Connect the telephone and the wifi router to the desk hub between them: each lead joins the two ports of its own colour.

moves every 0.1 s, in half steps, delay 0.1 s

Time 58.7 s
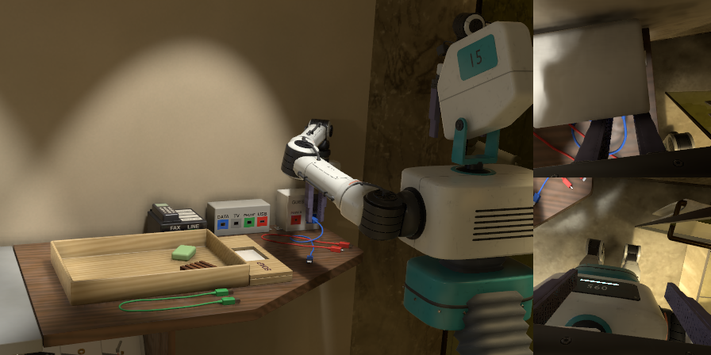C513 R618573718500600500594500535128e684540732 L539650788500600499593500537026e521591716

L510456457500544500500e473472471
L503470453500566500500e466484467
L497486448498582499500e463498468
L494496449498588499500e463504465
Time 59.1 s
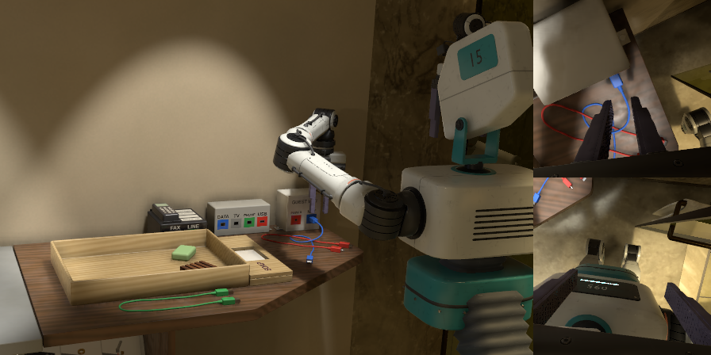C513 R619573718500600500594500535128e684540732 L540642779500600500600500496026e513587708

L493500451498590499500e465508466
L493502451498592499500e466508464
L493502451500592500500e467508466
L493502451500590500500e470508465
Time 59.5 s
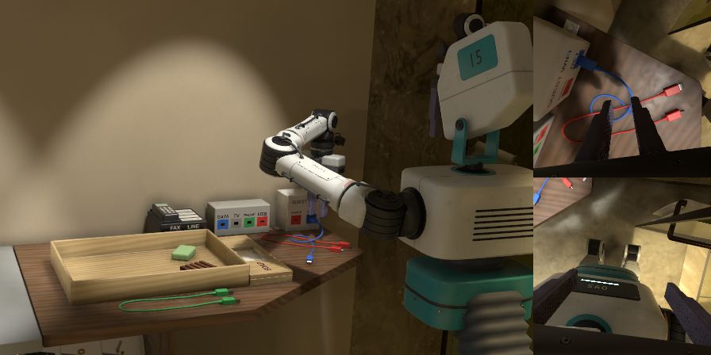C513 R618573718500600500594500535128e684540732 L539642768500600500574500433026e505589700

L493502451498590499500
L491500450498590499500
L491502450498592499500
L493502451499592502500e477508465
